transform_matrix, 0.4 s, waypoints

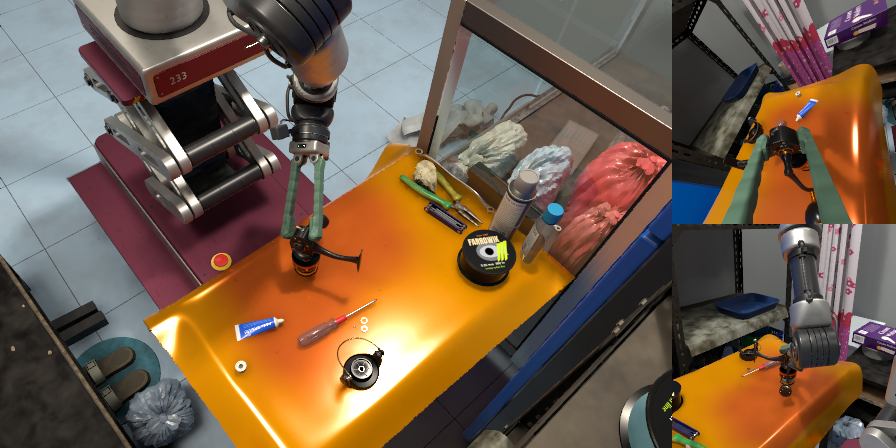R 465 -17 123, 61 -60 -52, -79 -44 -42, 41. Camera 898 -342 909, -42 40 -82, 64 77 4
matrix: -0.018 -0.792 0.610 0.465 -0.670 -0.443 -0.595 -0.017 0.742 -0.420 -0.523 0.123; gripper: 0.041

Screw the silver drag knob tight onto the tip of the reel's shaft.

matrix: 0.268 -0.532 0.803 0.466 -0.612 -0.738 -0.285 -0.023 0.744 -0.415 -0.523 0.124; gripper: 0.032
